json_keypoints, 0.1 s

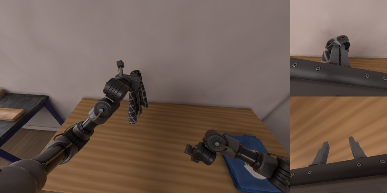R 452 -238 931, 38 -5 -93, -31 -95 -8, 51. L 654 130 1333, 96 -14 -25, -15 -99 -1, 2. Base. Head 7 41. Camera 134 10 1648, 75 9 -66, 12 -99 0
{"right": {"points": [407.1, -232.8, 1042.0, 463.1, -204.8, 933.7, 441.4, -272.1, 928.3]}, "left": {"points": [539.3, 147.1, 1362.7, 652.6, 119.3, 1332.8, 655.9, 140.8, 1333.1]}, "base": [0.0, 0.0, 0.000], "head": [0.122, 0.721]}

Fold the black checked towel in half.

{"right": {"points": [407.0, -232.8, 1042.0, 463.0, -204.8, 933.7, 441.3, -272.1, 928.3]}, "left": {"points": [539.1, 147.0, 1362.7, 652.6, 119.9, 1332.9, 655.6, 139.8, 1333.2]}, "base": [-0.2, 0.0, 0.000]}
